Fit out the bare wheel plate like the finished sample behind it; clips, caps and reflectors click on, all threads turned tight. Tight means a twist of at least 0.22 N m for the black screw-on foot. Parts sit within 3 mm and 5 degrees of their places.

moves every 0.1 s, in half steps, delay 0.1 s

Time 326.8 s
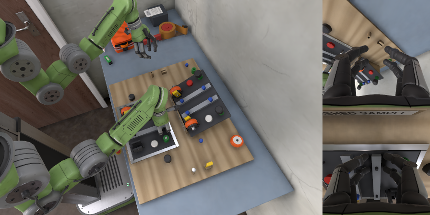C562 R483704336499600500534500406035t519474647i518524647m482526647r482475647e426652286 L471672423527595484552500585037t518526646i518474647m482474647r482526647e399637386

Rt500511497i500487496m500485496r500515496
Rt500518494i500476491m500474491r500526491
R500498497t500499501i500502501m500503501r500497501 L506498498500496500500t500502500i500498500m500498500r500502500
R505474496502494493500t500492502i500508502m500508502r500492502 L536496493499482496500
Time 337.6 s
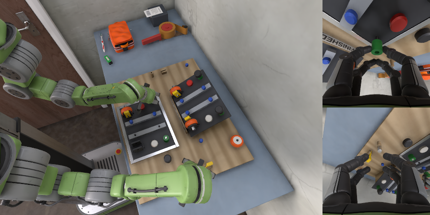C562 R516674276515595527413500549031t519476646i518524647m482523646r482477647e440654264 L473695371521586545410499544020t518519646i518483646m482495646r482505646e386657356

L498526501
hold
L498504501
hold
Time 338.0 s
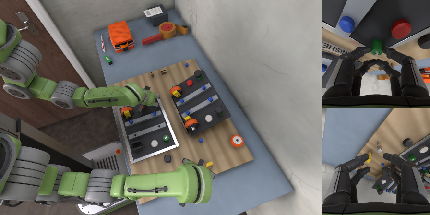C562 R516674276515595527413500549031t519476646i518524647m482523646r482477647e440654264 L473699372522586545410499544020t518519646i518483646m482495646r482505646e385659356

hold
Lt500488495i500517493m500519490r500481490
Lt500496498i500506498m500507497r500493497
Lt500501500i500499500m500499500r500501500
Lt500501500i500499500m500499500r500501500
Lt500501500i500498500m500499500r500501500
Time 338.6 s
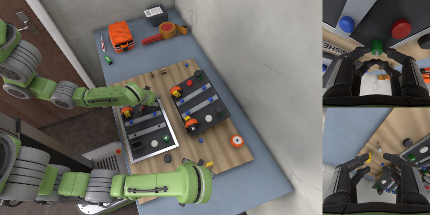C562 R516674276515595527413500549031t519476646i518524647m482523646r482477647e440654264 L473699372522586545410499544024t518521646i518481646m482493647r482507647e385659356

Lt500502500i500498500m500498500r500502500
Lt500506500i500495500m500493499r500506499
Lt500509500i500492500m500485499r500515499
Lt500506500i500494500m500484500r500516500
Lt500501500i500498500
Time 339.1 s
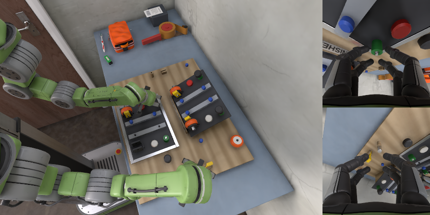C562 R516674276515595527413500549031t519476646i518524647m482523646r482477647e440654264 L473699372522586545410499544037t518528646i518475646m482483646r482516646e385659356

Lt500497500
Lt500496500
hold
Lr500501500
hold
